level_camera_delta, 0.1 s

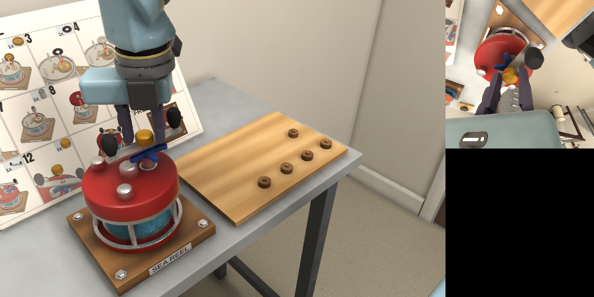R -93 282 420, 0 100 1, 100 0 1, 30. Camera 449, -1 59 81, 100 1 0

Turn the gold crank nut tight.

R497500498500512500470
